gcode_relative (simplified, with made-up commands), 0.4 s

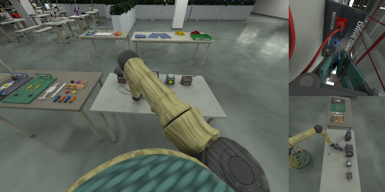R 860 -514 916, 50 -86 -2, 1 -2 100, 13. Base. Head -30 45. Camera 121 -41 1612, 61 -35 -71, -50 -87 0

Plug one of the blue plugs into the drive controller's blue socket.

G91 G1 X1.5 Y-0.6 Z-3.0 A-0.6 B0.6 C0.7 S0.1
